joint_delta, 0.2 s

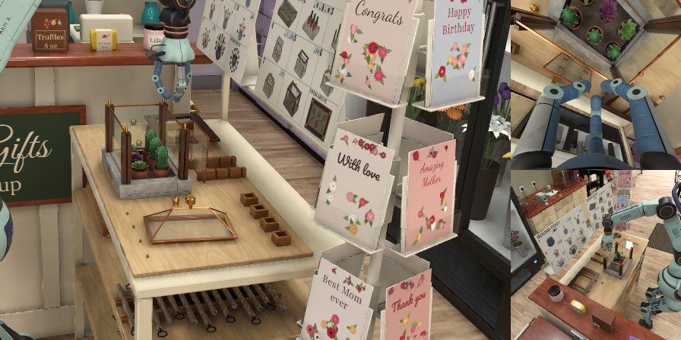R joints -17 18 89 -2 64 -77, 480 149 1069, 1 2 -100, -9 100 2, 19, tips 0 -17 147, 15 9 146, -16 9 146. Torso joints 266. Base. Camera 3 -1604 1617, 35 86 -38, 93 -35 7

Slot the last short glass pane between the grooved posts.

R515521486501492575501i500500500m500500500 B500500500
